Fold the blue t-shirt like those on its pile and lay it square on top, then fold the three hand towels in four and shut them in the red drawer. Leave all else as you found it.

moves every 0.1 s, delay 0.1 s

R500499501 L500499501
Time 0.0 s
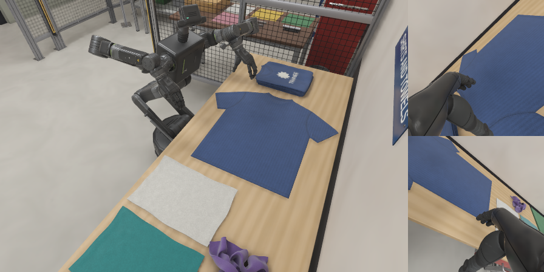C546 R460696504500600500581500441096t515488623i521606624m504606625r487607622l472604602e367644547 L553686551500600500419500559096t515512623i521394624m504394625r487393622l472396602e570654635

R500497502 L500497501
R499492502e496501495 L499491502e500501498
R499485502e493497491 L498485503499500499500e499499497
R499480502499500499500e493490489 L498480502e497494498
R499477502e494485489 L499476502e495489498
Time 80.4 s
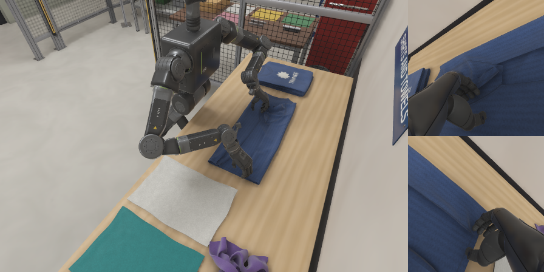C546 R539732422488599507587514452037t515521624i521572625m504573625r487573622l472575609e447680410 L576730527486599502402486512037t515479624i521428625m504427625r487427622l472425609e584671604

R493499504 L489500501500500502500
R493499504501500501500 L490500501
R494499504501500501500 L491499501500500501500
R495498503 L492499502500500501500e501500497
R497498501500500501500 L495499501
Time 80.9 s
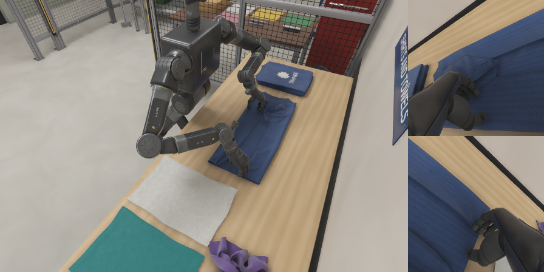C546 R536731424486599508587517453037t515521624i521572625m504573625r487573622l472575609e445679410 L570730528483599501402483512037t515479624i521428625m504427625r487427622l472425609e583673603

hold
hold
hold
R500493501500498499500t500501500i500501500r500497500l500498500 L501494498500504499500r500503500l500502500
R500487501499495498500t500512498i500495499m500497499 L502487496500508497500t501489498i500506499m500502499
R500484500498494497500t500502500i500499500m500498500r500498500 L502484494500510496500t500499500i500502500m500502500
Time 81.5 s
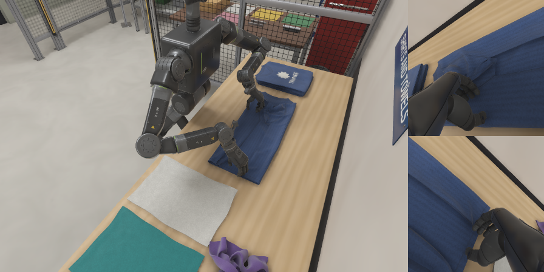C546 R535730424485599508587517454037t515521624i521573625m504573625r487573622l472574609e445678409 L569729527483599502402483514037t515479624i521428625m504427625r487427622l472425609e584672603

R500485500498494497500t500508499i500496500m500497500 L501485494499511496500t500492499i500504499m500502500
R500486501499494496500t502520494i500490498m500494499 L499486493499512497500t501480494i499511497m500506499
R500488501499493496500t500501500i500500501m500499500 L498488492499512497500t500499500i500501500m500500501
R501490500499492497500t499492502 L496491491499512497500t499508502i500496502m500500501
R502493499499491498500m500503501 L494493490499513498500t499514504
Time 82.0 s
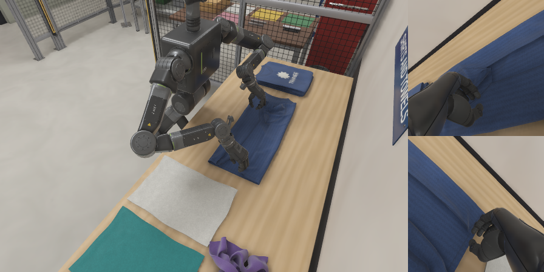C546 R535723424491600504593510464012t516539621i521564624m504567624r487570622l472573609e441672407 L569722524490599503406490534012t516462621i520438623m504432624r487430622l472427609e586669602

R503494498500490499500 L492494488499514499500
R505494496500490499500t500497500 L491494486499514499500i500499500e506495491
R507494495500489498500 L489494483499515499500
R508494495500489498500 L487494481499515499500
R509495493500489499500 L485495480499515500500
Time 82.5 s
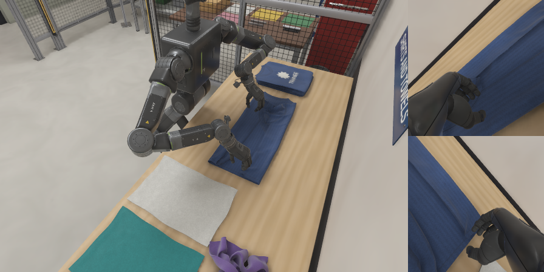C546 R537720423494600502598507481031t515524624i521570626m504570625r487570622l472573609e441667405 L565719517495600504418493557031t515476625i521430626m504430626r487430622l472427609e588667597

R511495492500489499500 L484495479498515500500
R511495492500489498500 L483496476498515499500
R511496492500489498500 L482496475499515499500e505501473
R511496492500488498500 L480496474499516499500e505500471
R512497493500488498500 L480496474498516499500e503501472
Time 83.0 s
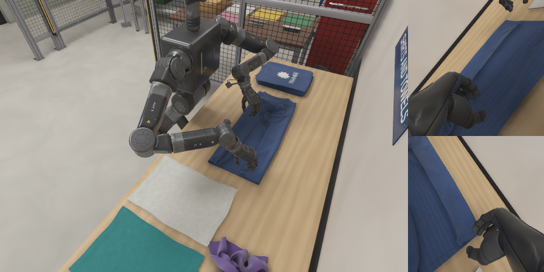C546 R543718418496600501600504502031t515524624i521570626m504570625r487570622l472573609e444666403 L556717504497600503437496578031t515476625i521430626m504430626r487430622l472427609e591669585

R511497493500489498500 L480497474498516499500e501502472
R510497494500489498500 L481498474499515499500e501500472
R508498495500488499500 L480499474499516500500e500499472
R507499497500487499500 L480499475498516500500e499499474
R506499499500487499500 L480499475499515500500e498498473
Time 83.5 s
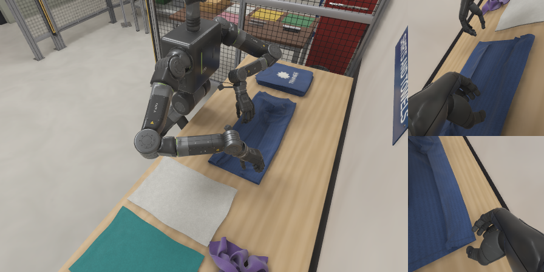C546 R548717414499600500597501524031t515524624i521570626m504570625r487570622l472573609e449667403 L545716489500600502463498593031t515476625i521430626m504430626r487430622l472427609e591669569

R506499499500486500500 L479499474499515500500e497497471
R506499499500486500500 L478500473499516500500
R506500501500486500500 L477501473500516501500
R505499501500486500500 L477500473500515501500
R505500501500486500500 L477500472499514500500
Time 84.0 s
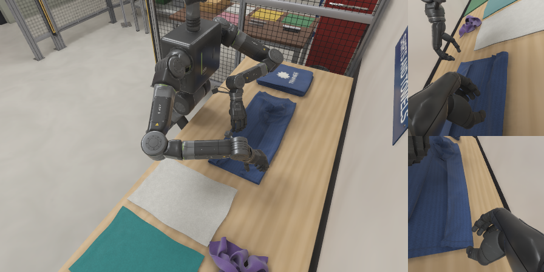C546 R551717413499600500588500548031t515524624i521570626m504570625r487570622l472573609e455669403 L534716475500600501491499600031t515476625i521430626m504430626r487430622l472427609e590668554

R505500501500487500500 L478501472499514500500
R504500502500487500500 L478502473499514501500e490493470
R504501503500487500500 L479502474499514501500e490492472
R504501502499487500500 L480502475499514500500
R504501503500488500500 L482502476500513500500e486500476
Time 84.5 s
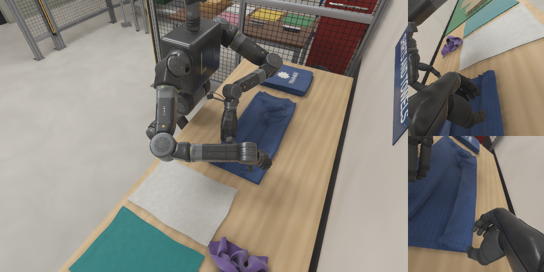C546 R554718414500600501573500568031t515524624i521570626m504570625r487570622l472573609e463672403 L522717459500600501518499598031t515476625i521430626m504430626r487430622l472427609e584665538

R503501502500488500500 L483503476500513500500e482510480
R503504503500489500500 L484506477499512500500e480517484
R503507503499489500500 L485508478499511501500e479518486
R502513504500489500500 L487512481499511501500e477521489
R502514502500490500500 L489514483499510500500e475523492
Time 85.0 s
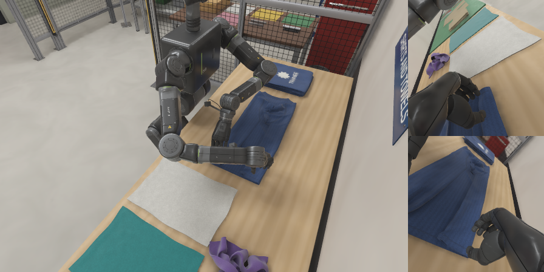C546 R556720414499600500556500583031t515524624i521570626m504570625r487570622l472573609e470673404 L513721446500600501540499592031t515476625i521430626m504430626r487430622l472427609e575670527

R501510502500494500500 L493510490499506500500e483516495
L497503497
hold
hold
L500499502
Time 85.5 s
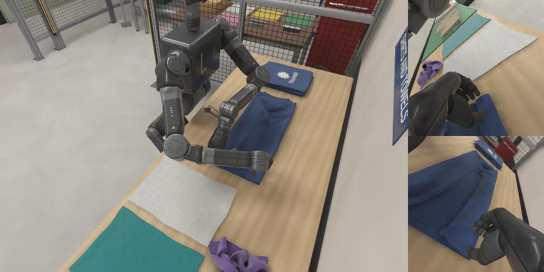C546 R556725415499600501548500588031t515524624i521570626m504570625r487570622l472573609e473675406 L510725441499600500548500587031t515476625i521430626m504430626r487430622l472427609e568676525

hold
L499499502
R499498502 L499499503
hold
hold
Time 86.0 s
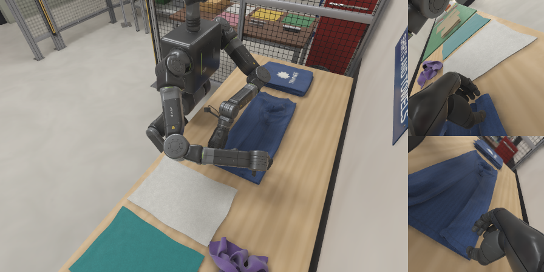C546 R556725415499600500548500588031t515524624i521570626m504570625r487570622l472573609e473675406 L510725441499600500548500587031t515476625i521430626m504430626r487430622l472427609e569676526

hold
R503507502 L502506503
R505515503499500499500 L503513504500500499500
R504519504 L503518503e493514506
R502516502 L501517502e489518507
R500510501 L500511502e491513505
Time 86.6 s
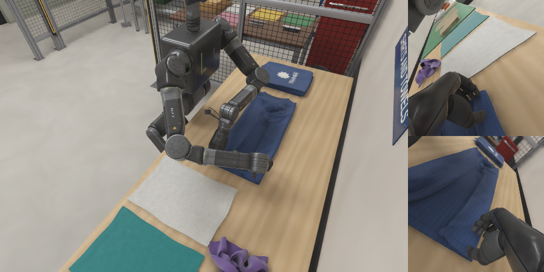C546 R558730415500600500548500588031t515524624i521570626m504570625r487570622l472573609e474677407 L511730442500600500548500587031t515476625i521430626m504430626r487430622l472427609e568679527

R499503501
hold
hold
hold
R500500501 L500501501
R500501501 L500502501
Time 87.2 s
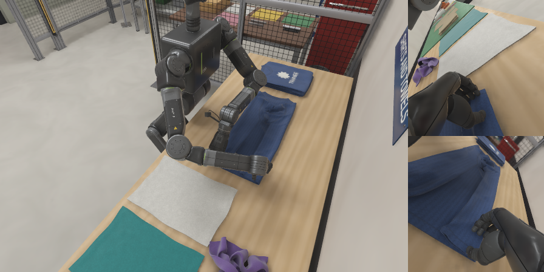C546 R558733416500600500548500588031t515524624i521570626m504570625r487570622l472573609e475678408 L511733442500600500548500588031t515476625i521430626m504430626r487430622l472427609e566683529

R500502501 L499503501
R500503501 L499503501
R500503501 L499503502
R499503502 L500502502
R499503502 L500502501
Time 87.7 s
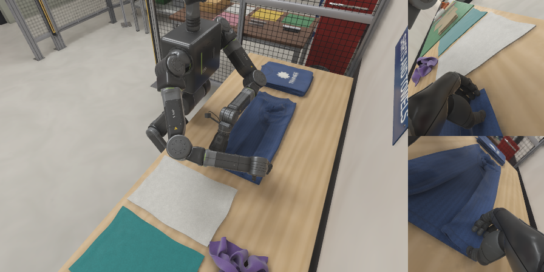C546 R558735415500600500548500588031t515523624i521570626m504570625r487570622l472573609e475678408 L511734442500600500548500587031t515476625i521430626m504430625r487430622l472427609e565683529

R500503501 L500502501m500499500
hold
Ri500500499 L500503502i500499500
Rt500501500
Rm500501500
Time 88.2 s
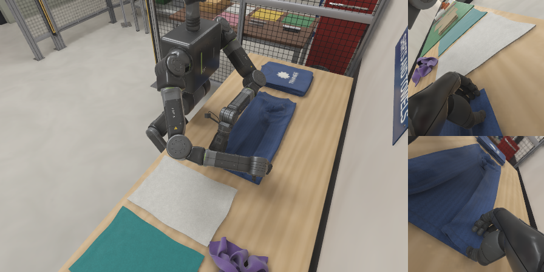C546 R558735416501600500548500587032t515523624i521570625m504570625r487570622l472573609e475679408 L511735442500600500548500587031t515476625i521431625m504431625r487430622l472427609e565684529

hold
Rt500502500
Rr500500499 Li501499500
Rt500505499m500499500r500496500l500495500 Lm500498501
Rt501511498i500497500m500498500 Lt501500499
Rt501515496i500494499m500496499
Rt501512497r500498500
R499502501t500505499r500497500l500498500 Li500499500
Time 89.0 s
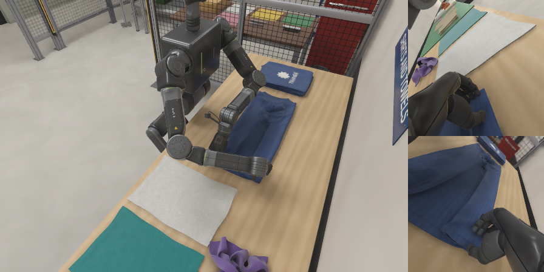C546 R558735416500600499548500588021t515531623i521568625m504568625r487566622l472568609e475679409 L511735442500600500548500588031t515477624i521430625m504430625r487430622l472427609e565684529

Rt500498501i500499500m500499500 Lt500495500i500502500m500500501r500505500l500506500
R499502501t501508498i500493499m500496500l500498500 L501503502t501482496i499509498m500504499
R500502502t503523490i499485496m500492498r500499500l501498500 L502503503t503468489i499517495m500508497
R500503503t504532483i499481493m500489496r500499500 L502503504t505462482i499522493m501512496r500503500l500503500
R500503503t503525486i499483493m500490496r500497500l500496500 L502502505t504472486i499517494m501510497r500504500l500504500
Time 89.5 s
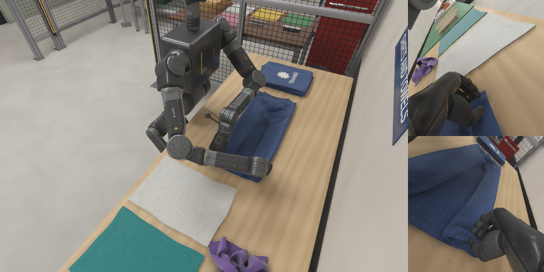C546 R558736416501600500548500588003t517544619i521561623m504563624r488563622l472566609e476679409 L511735442500600500548500587010t516461620i521438623m504434623r487434622l472433609e565684529

R501502503r500497500 L502502505t503480489i499516494m500508498r500504500l500504500
R501502504t503523487i500482493m501491497r500497500l500497500 L503502504t503480489i499518493m500507498r500504500l500504500
R501503504m501491498r500498500l500498500 L503502504i500519493m500508498r500504500l500504500
R501503504t503524487i500481493r500498500l500498500 L503503505t504479488i501520493m501508498r500504500
R501503504t503524486i498480493m500490497r500498500l500497500 L503503505i501521493m501509498l501503500
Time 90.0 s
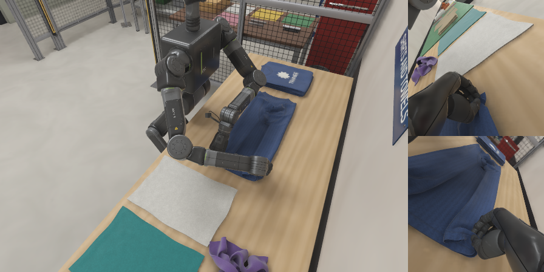C546 R559736417501600500548500587000t517547618i521561624m504559623r488559621l472561609e476679409 L511735444500600500549500587000t516452618i519439624m504441622r487440622l472438609e566684531

R500504504t503525485i498479492m500490496r500497500 L503503505t503478487i499521492r500502500
R500504504t503526485i498478492m500490496l500497500 L503503504t503477486i496521491m500510497r500503500l500503500
Rt504527484i500478491m501490496r500498500 Lt503476486i496521491l500503500
R500503502r500498500l500498500 L503504502i499523491m500510497
Rt504528483i499477490m501489495r500498500l500498500 Lm501510496r500501500
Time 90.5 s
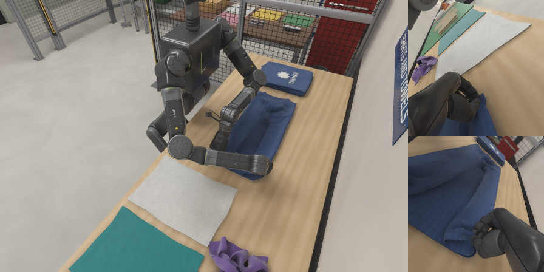C546 R560735418501600500549500587000t517547620i521560625m504557624r488556621l472557609e476679409 L512735445500600500549500587000t514451618i517440624m504443624r487445622l472443609e567684532

Ri492480491r500498500 Lt505475485i501524490m501510496r500502500l500502500
Rt505526484m500488495r500498500l500498500 L502503502i497524489m501510496r500503500l500502500
Rt508526484i501479490 Lt503475484l500502500
Li498525489
Lt503474484l500501500
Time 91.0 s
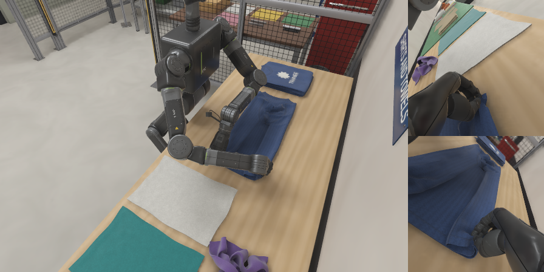C546 R560735419501600500548500587000t511550619i518558624m503558625r488553622l472555609e476680409 L512735445500600500549500587000t517450619i522441625m504445624r487448622l472446609e567684532

Ri501478490
Lm500510496
R499504500m502486494 Lr500501500
Rr500499500 Li498526488l500501500
Lt504474483
Lm501510495
R499500502 L503500503
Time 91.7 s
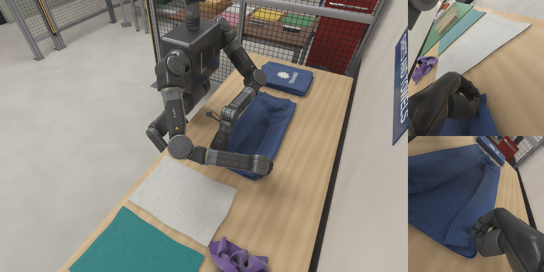C546 R560735418501600500548500587000t513550619i523557625m504558625r488552622l472554609e476679409 L512735445500600500549500587000t516450619i521441626m503446624r487449622l472447609e567684532

R500495504 L504494505
R502488506 L505488507
R504483508500500501500t507527483l501499500 L504484508i499527488
R505481510500500501500 L504483510
R505482511m500486493 L505482511t504473483
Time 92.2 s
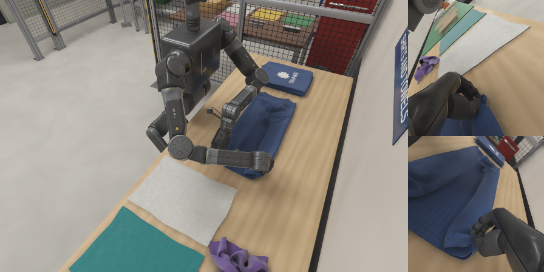C546 R561731420500600500548500588000t514550619i523557625m505558626r488552621l472554609e477679409 L514731447500600500548500588000t516450619i521441626m503446624r487449622l472447609e569683533

R505482512i497478490m500485493 L506482511t504473483r500501500
R506483512r500499500 L506483511m502510495l500501500
R506485512 L505485511t504473483
R506487511t508527482i499477489l500499500 L505487511i497528487
R504490509t508528482 L503491509
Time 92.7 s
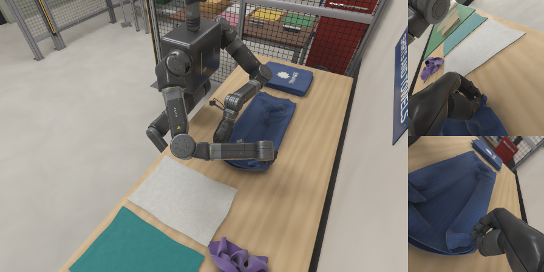C546 R564723426499600500548501588000t512550619i520557625m503558626r488551621l473553609e479677408 L517723452500600500548500588000t517450619i522440626m505446624r487450622l472448609e574680537

L501495505501500500500
Lr500501500
hold
hold
hold
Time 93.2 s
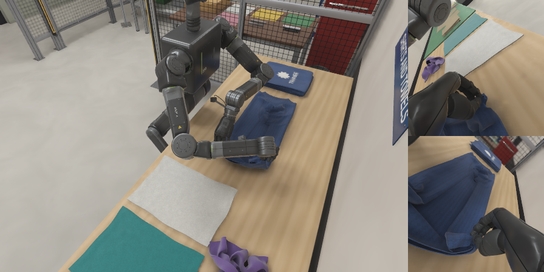C546 R565721428499600500548500588000t512551619i520557625m503558626r488551621l473553609e480677408 L518720454500600501548499588000t518450620i523441626m505446624r487451622l472448609e576679538

hold
R500499502
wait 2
R500498502 L500498502
R503491506 L502492506
R506483510 L505484510499500500500
R508479513 L506480513
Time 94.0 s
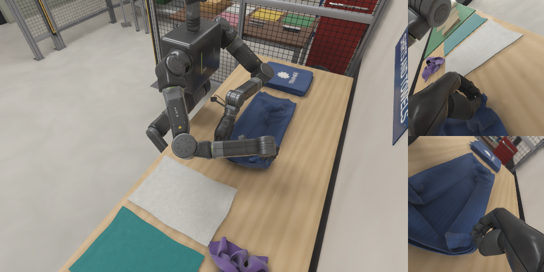C546 R565720429499600500548500588000t512551619i520557625m503558626r488551621l473552609e481676408 L518719455500600501548499588000t518450620i523441626m505446624r487451622l472448609e576678538

R509478514 L507478515
R510477515 L507478516
R510476516 L508477516
R510476517 L508477518
R511476518 L509476519500500501500
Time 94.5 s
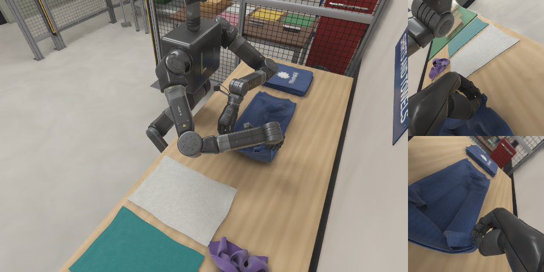C546 R570708436499600500548501588000t512551619i520557625m503558626r488551621l473552609e487674409 L522708462500600500548500588000t518450620i523441626m505446624r487451622l472448609e582674543

R511476519 L509476520
R511475520 L510476520499500500500t503473482
R511474521 L510476521499500500500
R511474522499500500500 L511475522499500501500m500511495
R511475523498500501500 L511475522498500501500
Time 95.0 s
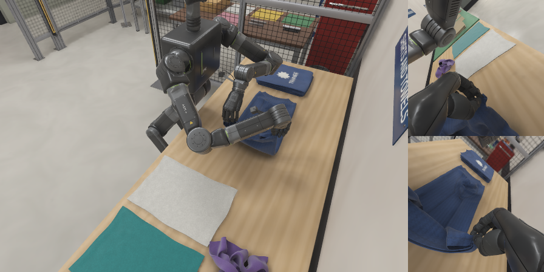C546 R577696445499600500548501588000t512551619i520557625m503558626r488551621l473553609e496670410 L527696472500600499548501588000t518450620i523441626m505446624r487451622l472448609e589668552

R511475524498500501500 L512476523498500501500e512485523
R512476523498500501500 L512477524498500501500t503472482l500501500
R512477523498500501500 L512477524498500501500m500511494
R512478524498500501500 L511478524499501501500
R512480524498500501500 L512480524499501501500
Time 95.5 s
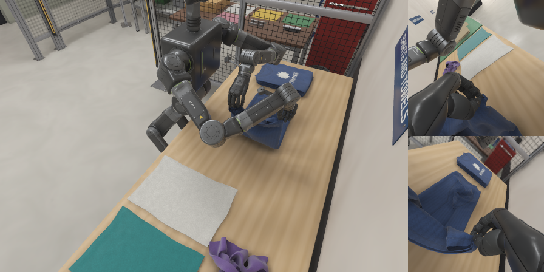C546 R583683457497600496548505587000t512551619i520557625m503558626r488551621l473552609e509664415 L534683484498600495548506588000t518450620i523440627m505446625r487451622l472449609e594661565

R511481524498500501500e522484511 L512482523498500502500
R511482524498500501500 L512483523498500502500
R512484524497500501500 L511484524498500501500
R512485523 L511485523498500501500
R511487522498500501500 L511488522498500501500
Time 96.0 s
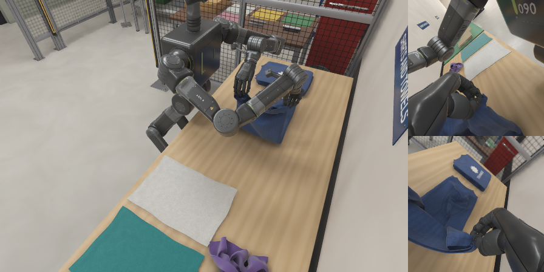C546 R590674469495600492548510587000t512551619i520557625m503558626r488551621l473552609e521657421 L541674497495599491548510587000t518449620i523440627m505446625r487451622l472449609e596657581

R510488521498500501500 L511489521498500501500
R510489520498500500500 L510490520499500501500
R509490518498500500500 L509491518499500501500
R505494511 L504494511
R500497504
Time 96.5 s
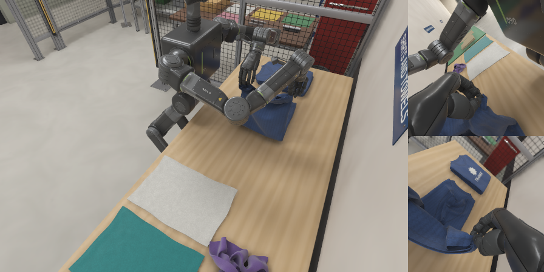C546 R596668480493599488548514587000t512551619i520557625m503558626r488551621l473552609e530650430 L547668508494599487548514587000t518449620i523440627m505446625r487451622l472449609e593653598

hold
R498499498 L499499498
hold
hold
R498499500 L498499500
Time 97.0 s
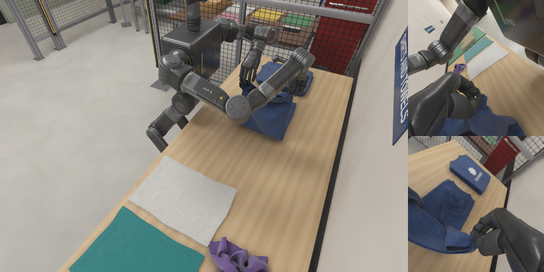C546 R596668481493599488548514587000t512551619i520557625m503558626r488551621l473552609e530650431 L548668508493599487548514587000t518449620i523440627m505446625r487451622l472449609e593653600

R498499499 L497499499
L498499498
hold
Li496529487
L498499500
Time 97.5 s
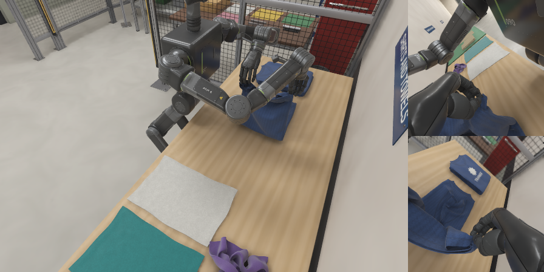C546 R596668481493599488548514587000t512551619i520557625m503558626r488551621l473552609e530650431 L547668508493599487548514587000t518449620i523440627m505446625r487451622l472449609e593653599

hold
Lm500512494
hold
Lr500501500
Lt503471481
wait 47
R498498499
R497498497 L498499498 B500501501
R496499494500501500500 L497499496500501500500 B500502504
R495499492 L496499494500502500500 B500503507
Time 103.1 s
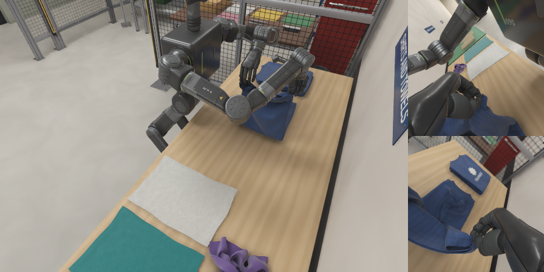C546 R596668481493599488548514587000t512551619i520557625m503558626r488551621l473552609e530650430 L547668508493599487548514587000t518450620i523441627m504447625r487452622l472449609e593653599

R494499490500502500500 L495499493500502500500 B500504509
R492499487500502500500 L494499491500502500500 B501505511
R490499484500503500500 L494499489500503500500 B501506514
R490499482500503500500 L493499487500503500500 B500507516
R489499480500504501500 L492499486500503500500 B500508517
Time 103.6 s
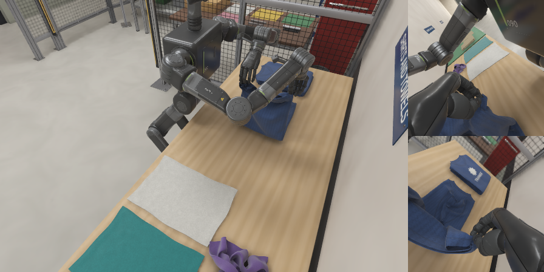C546 R596668481493599488548514587000t512551619i520557625m503558626r488551621l473552609e531651429 L547668508493599488548514586000t518450620i523441627m504447625r487452622l472449609e594654598

R487499479500504500500 L491499485499504500500 B501509519
R486499478500504500500 L491499484499504500500 B501510521
R487499476500504500500 L491499483500504500500 B500511522
R486499475500504500500 L490498483500504500500 B500511523
R485499474500504500500 L489499483500505500500 B501511523
